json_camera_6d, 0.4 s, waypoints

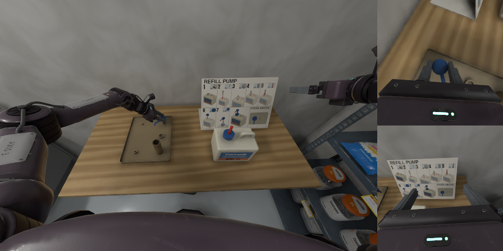R 419 -128 448, -10 -28 96, 99 -9 8, 110. L -159 -47 793, 60 31 74, 35 73 -59, 36. Base. Camera 1512, 0 -62 -78
{"right": {"position": [0.419, -0.128, 0.448], "rotation": [-0.068, -0.956, -0.285, 0.993, -0.094, 0.077], "gripper": 0.110}, "left": {"position": [-0.159, -0.047, 0.793], "rotation": [0.720, -0.608, -0.334, 0.346, 0.732, -0.586], "gripper": 0.036}, "base": [0.000, 0.000, 0.000]}

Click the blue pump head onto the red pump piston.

{"right": {"position": [0.419, -0.128, 0.447], "rotation": [-0.068, -0.956, -0.286, 0.993, -0.094, 0.077], "gripper": 0.110}, "left": {"position": [-0.119, -0.067, 0.733], "rotation": [0.666, -0.699, -0.259, 0.493, 0.673, -0.551], "gripper": 0.027}, "base": [0.000, 0.000, 0.000]}
